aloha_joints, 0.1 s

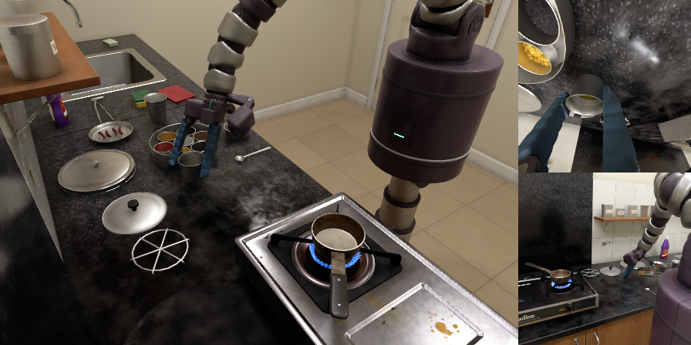R joints -6 23 29 16 13 11 -104, 656 -185 903, 38 21 -90, -66 74 -11, 73. Torso joints 351. Camera 955 582 1485, -43 -69 -59, -85 53 0
[-0.099, 0.393, 0.499, 0.281, 0.221, 0.196, -1.812, 0.63, 0.351]

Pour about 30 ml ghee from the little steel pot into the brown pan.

[-0.056, 0.370, 0.479, 0.294, 0.138, 0.195, -1.735, 0.54, 0.351]
